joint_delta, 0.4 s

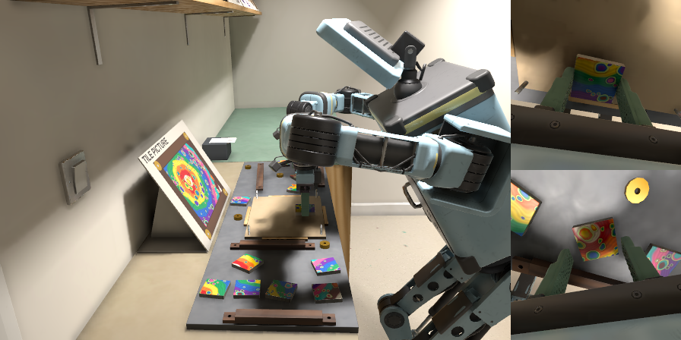R joints 117 70 -85 126 90 -93 25, 408 -314 57, 0 -1 -100, 52 -85 1, 63. L joints 136 20 -104 116 -80 75 93, 397 36 60, 0 0 -100, 0 -100 0, 54. Torso joints 375. Base. Camera 410 1130 558, 11 -94 -33, -99 -9 -5

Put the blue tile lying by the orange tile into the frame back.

R489500495500488510499500 L492498495499490495502490 B500500500
